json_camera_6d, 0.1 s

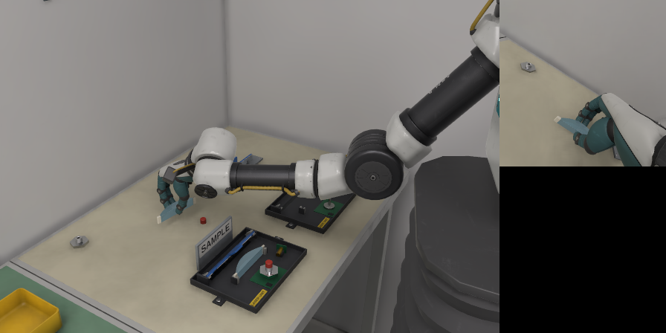R -171 87 1156, -10 82 56, -73 -44 52, 15, tips 15 30 124, 23 60 125, 6 60 125, -10 43 56, -22 41 51. Base. Camera 1477, -1 -88 -48
{"arm": {"position": [-0.171, 0.087, 1.156], "rotation": [-0.675, 0.359, -0.645, -0.731, -0.441, 0.520], "gripper": 0.015, "thumb": [0.015, 0.030, 0.124], "index": [0.023, 0.060, 0.125], "middle": [0.006, 0.060, 0.125], "ring": [-0.010, 0.043, 0.056], "little": [-0.022, 0.041, 0.051]}, "base": [0.000, 0.000, 0.000]}

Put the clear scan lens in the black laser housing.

{"arm": {"position": [-0.170, 0.086, 1.155], "rotation": [-0.675, 0.358, -0.645, -0.731, -0.441, 0.520], "gripper": 0.000, "thumb": [0.015, 0.039, 0.122], "index": [0.023, 0.056, 0.124], "middle": [0.006, 0.056, 0.124], "ring": [-0.010, 0.043, 0.055], "little": [-0.021, 0.041, 0.051]}, "base": [0.000, 0.000, 0.000]}
